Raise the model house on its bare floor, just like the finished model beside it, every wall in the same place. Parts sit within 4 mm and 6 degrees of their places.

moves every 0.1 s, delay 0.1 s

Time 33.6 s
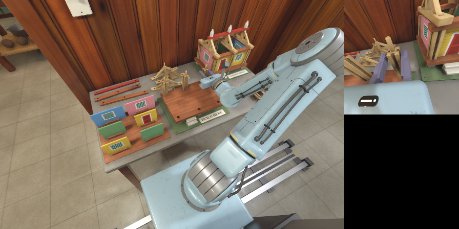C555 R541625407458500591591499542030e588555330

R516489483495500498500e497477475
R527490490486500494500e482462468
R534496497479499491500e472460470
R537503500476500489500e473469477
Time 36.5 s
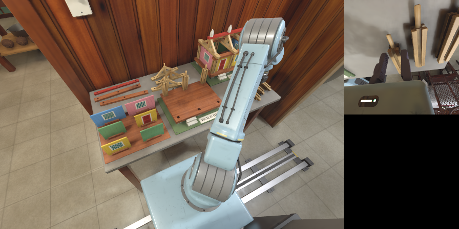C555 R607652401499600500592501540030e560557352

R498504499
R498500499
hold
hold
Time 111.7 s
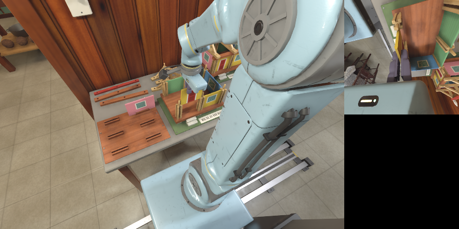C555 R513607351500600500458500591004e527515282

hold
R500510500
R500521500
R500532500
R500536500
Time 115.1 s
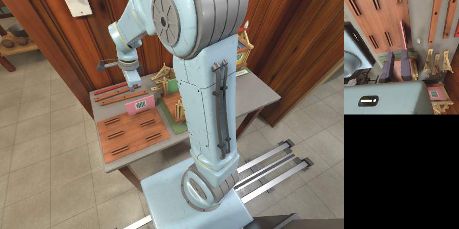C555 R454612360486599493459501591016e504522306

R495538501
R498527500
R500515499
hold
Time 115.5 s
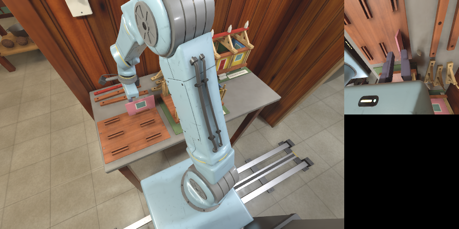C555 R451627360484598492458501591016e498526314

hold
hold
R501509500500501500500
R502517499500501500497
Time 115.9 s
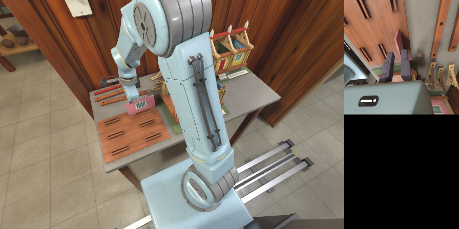C555 R451628360484598492458500591016e497527314

R502521499
R501518499
R501511499
R501504498
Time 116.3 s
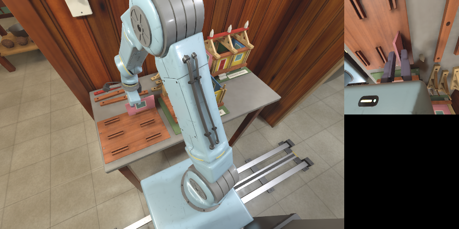C555 R451636360484598492459500591013e495529318

R501500498
hold
R500500499
R500500499500500500487
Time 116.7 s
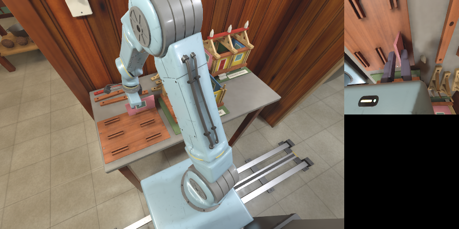C555 R452637359484598493459500591013e495529318

hold
hold
hold
hold
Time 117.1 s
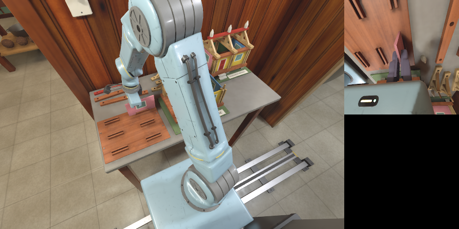C555 R452637359484598493459500591004e495529318

hold
R500490500
R502478501500502500500
R510467504500509500500
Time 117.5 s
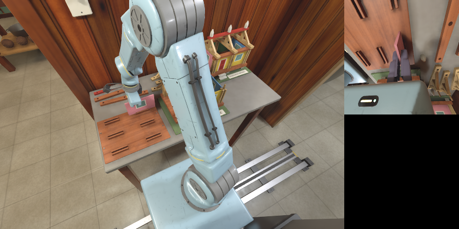C555 R452634359484598493459500591004e496528317

R520461507500516500500
R529458510500524500500
R534461511500529500500
R534465512500531500500
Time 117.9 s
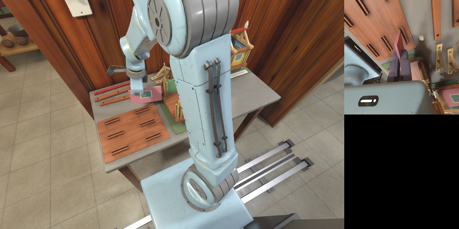C555 R461618362482598497486500599004e504522307

R533469512500532500500
R531473511500532500500
R528477510500532499500
R527479509500532499500
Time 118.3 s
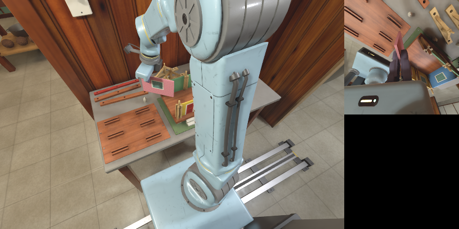C555 R475605367483598506533500594004e513518298

R526481509500532500500
R526483509500532500500
R525486509500532500500
R522492508500530500500
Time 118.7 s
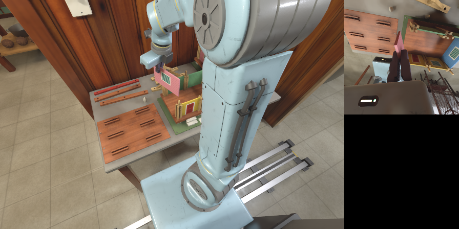C555 R487597371488598512573501568004e517517293

R520499506500527500500
R513510504500517500500
R505520502
R500520500
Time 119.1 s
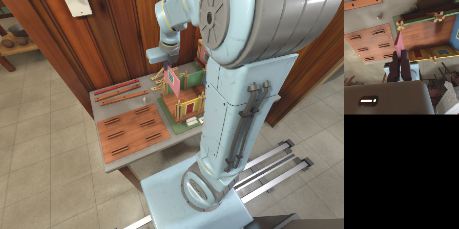C555 R494598373492598516591501541004e519516293

R500515500500500500500
R500508500
hold
hold
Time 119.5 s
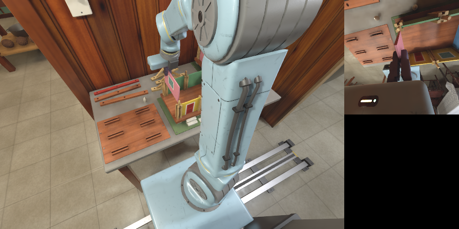C555 R494604373492598516591501541004e517517295

hold
R500501500500500499500
R500502501
R500503501
R500503500
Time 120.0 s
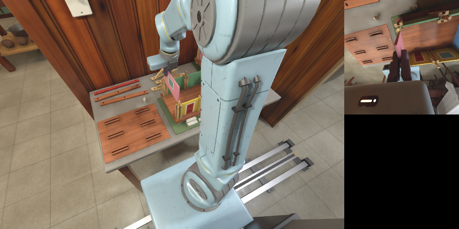C555 R493604373493598516591500541004e517517295

R500503499
R500503500
R500504500
R500504500
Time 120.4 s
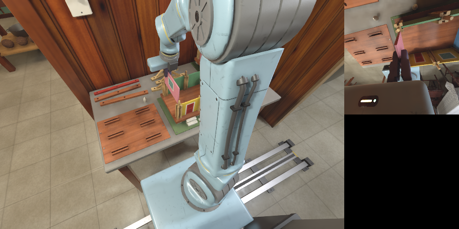C555 R494606373493598516591500541004e516517296

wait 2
R500500500
hold
R500502500
R500510500
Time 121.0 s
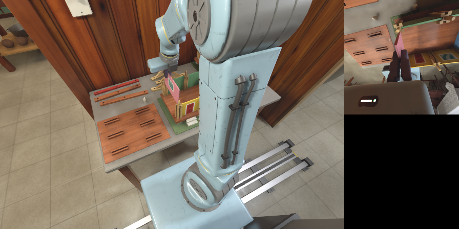C555 R493607373493598516591500541004e516517296

R500521500
R500531500
R500536500
R500533500
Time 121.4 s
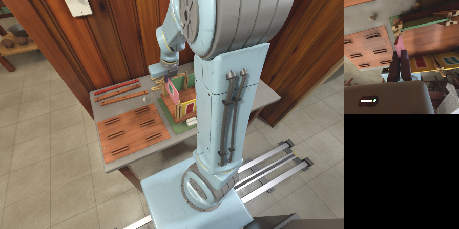C555 R493615373493598516591500541004e513518300

R500527500
R500517500
R500511500
hold
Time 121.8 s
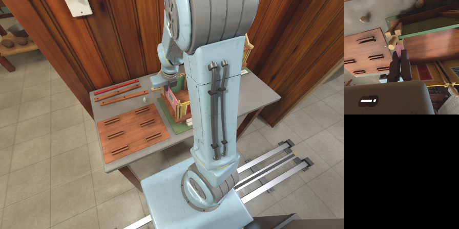C555 R493627373493598516591500541004e509521307

R500501499
hold
hold
R500501500500500500510
R500501500500500500507
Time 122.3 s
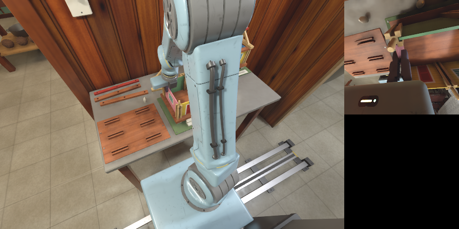C555 R493628373493598516591500541004e509521307

hold
hold
hold
R502499501
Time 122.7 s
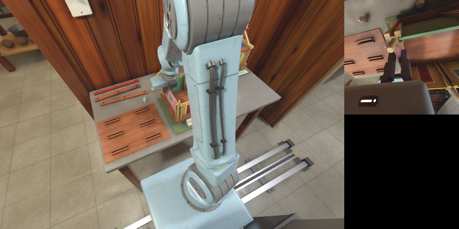C555 R493628373493598516591500541013e509521308

R503497501
R502488501
R500476501500499500503
R495461502500496499503
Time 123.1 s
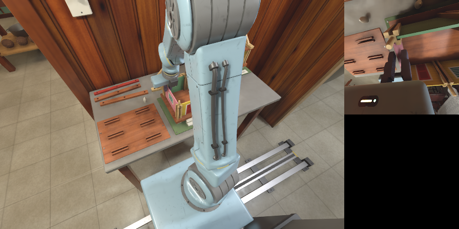C555 R494624374493598516591500541013e510521306

R489453503500491499509
R476461507499481498500
R463475511498471496511
R457491514498467495500
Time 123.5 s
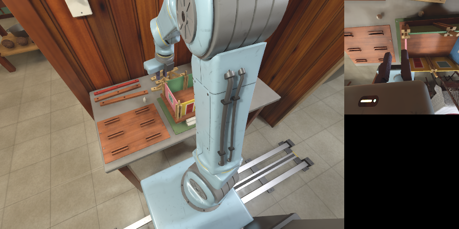C555 R487607376492599514580498560024e513518300

R457498513498466496504
R457500513498465496500
R457501513498466496500e482513526
R457501513498466496500
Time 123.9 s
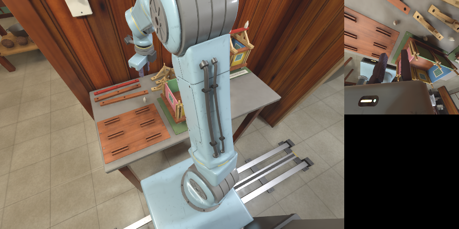C555 R468606382494600507540496591032e504523309

R458502514498466496500
R458506513498466497500
R460514513499468497503
R470531511499476497500
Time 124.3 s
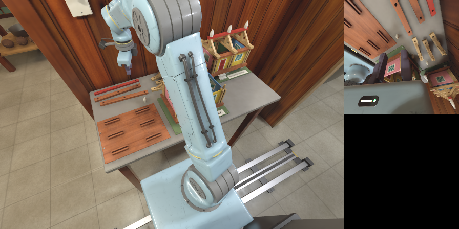C555 R450608388497600501490499600032e495530321

R479544507499483498500
R487550506500490499500
R492551504500494500500
R495549503500497500500
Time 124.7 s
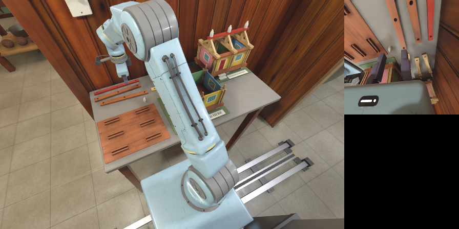C555 R441627391500600500468500595035e486540331

R498546502500498500500
R499538501
R500528500
R500516501
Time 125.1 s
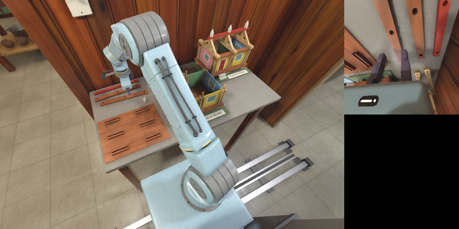C555 R440645392500600500465500594035e481548337

hold
hold
hold
R500507499500500500497
R501514498500500500495
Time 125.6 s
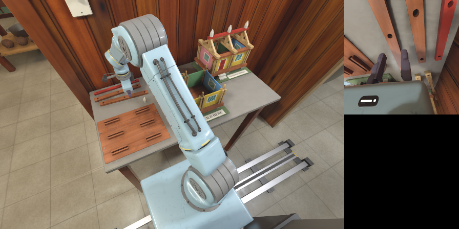C555 R440648392500600500465500594035e480550338

R501518498
R501516499500500500496
R501509498e501504504
R501503497e502500502
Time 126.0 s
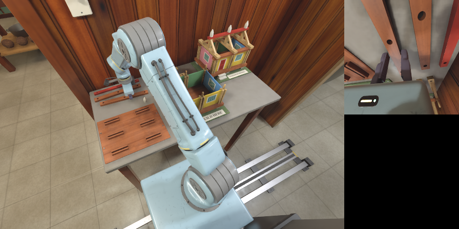C555 R441654391500600500465500594026e479553340

Re501499500
R500500499
hold
R500500500500500500474
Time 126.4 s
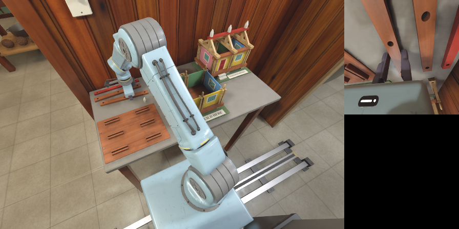C555 R441655390500600500465500594026e480552340

R500500500
hold
hold
hold
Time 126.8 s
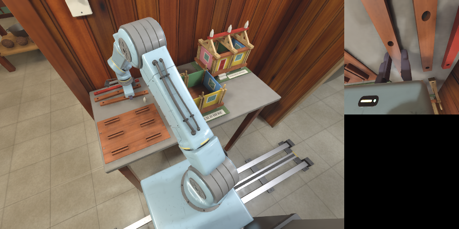C555 R441655390500600500465500594021e480552340

hold
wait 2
R500488500
R502475500
R510460501
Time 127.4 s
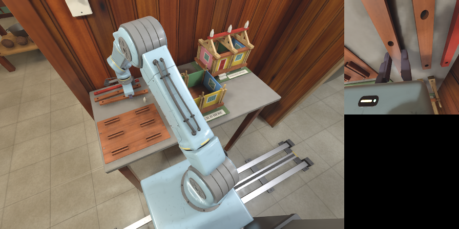C555 R441652390500600500465500594021e480552340

R521453502
R536454504500499500500
R548460505
R553467506499499500500
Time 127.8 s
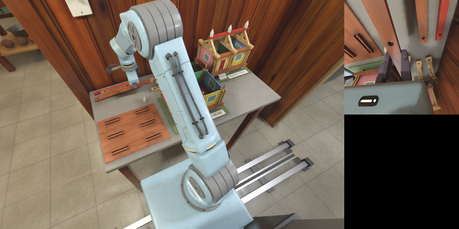C555 R453633392500600500464500593021e489541334

R556470506499498500500
R558473506
R559474506500499499500
R559476506500499499500
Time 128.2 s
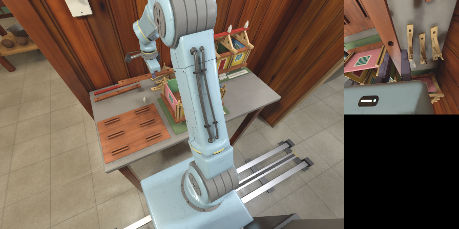C555 R477620394500600499462500593021e503532328

R560479506500498500500
R561482506500498500500e529492494
R560486507
R557492507500499500500
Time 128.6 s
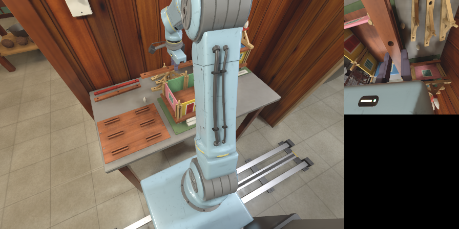C555 R503611396500600500460500592021e516527324

R547499505
R530506503500499500500
R511511501
R501508500
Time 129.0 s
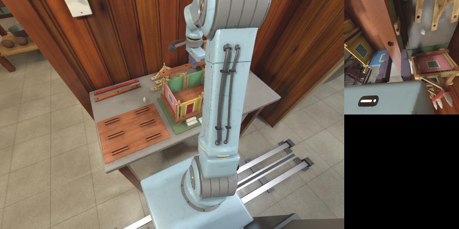C555 R520612398499600500458500591021e523527324

hold
hold
hold
R500502500
R500503500499500499500
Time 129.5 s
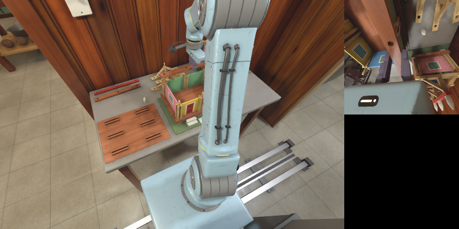C555 R520613398500600500458500591021e523527325

R500503500
R499503500
R500503500
R500504500
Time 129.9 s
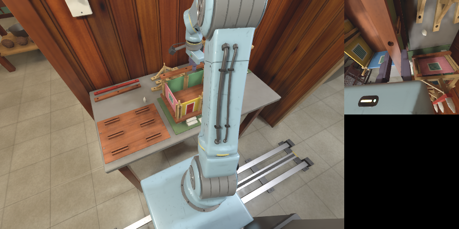C555 R520615398501600499458501591021e523527326

R500504500
R500504500
hold
hold
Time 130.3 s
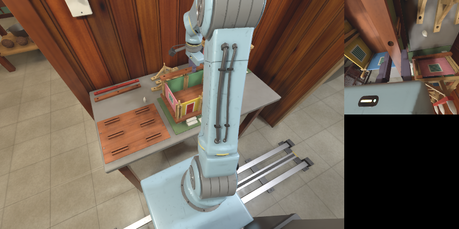C555 R520616398501600499458501591021e523528326

hold
R500506500
R500512500
R500513500
R500510500
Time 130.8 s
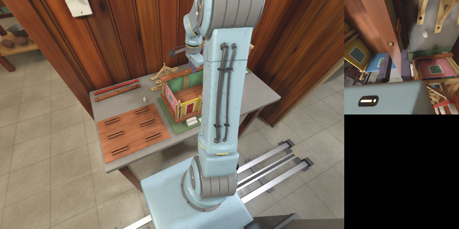C555 R520619398501600499458501591021e523528327

R500505500
hold
hold
R500501500500500500510
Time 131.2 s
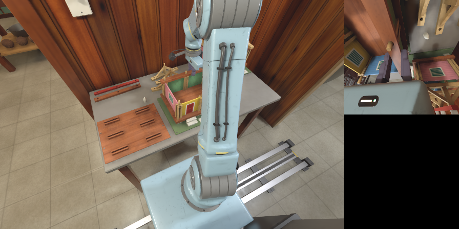C555 R520621398501600499458501591021e522529329

R500501500500500500509
hold
hold
R500499501
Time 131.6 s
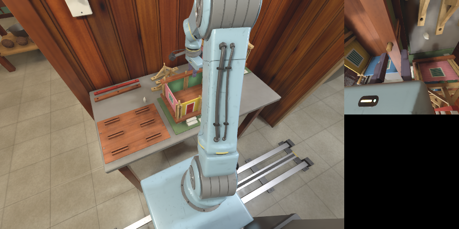C555 R520622398501600499458501591030e522529329

R499499502
R499493502
R499484501
R494474500
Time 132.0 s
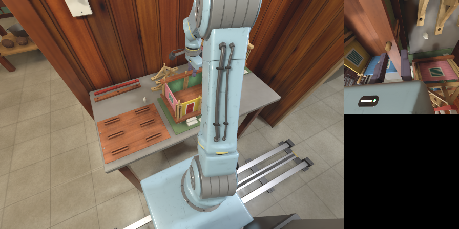C555 R520621399501600499458502591030e522529329

R484467499
R468473499
R452487500
R441500502500499500503
